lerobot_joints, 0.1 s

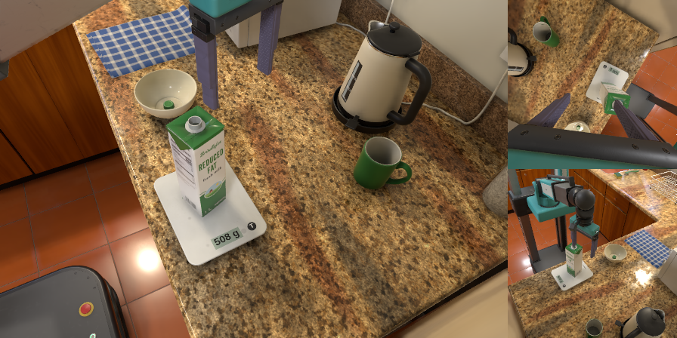R joints 8 112 192 0 -112 -117, 703 -88 296, 0 0 -100, -95 -32 0, 105. Torso joints 685. Camera 510 -473 660, 31 50 -81, 89 -46 5
{"j1.pos": 7.7, "j2.pos": 112.3, "j3.pos": 192.1, "j4.pos": -0.1, "j5.pos": -112.3, "j6.pos": -116.6, "grip.pos": 82, "t1.pos": 684.7}

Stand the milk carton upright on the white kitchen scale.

{"done": true}
